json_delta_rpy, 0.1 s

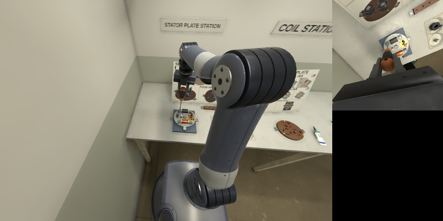R 507 111 1084, -1 0 -100, -17 -99 1, 31. Base. Head 6 53. Camera 15 161 1531, 60 6 -80, 10 -100 0

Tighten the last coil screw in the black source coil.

{"arm": {"position": {"x": 0.4, "y": -0.1, "z": -0.3}, "rotation": {"roll": -0.1, "pitch": 0.0, "yaw": 12.6}, "grip": 0.00}}
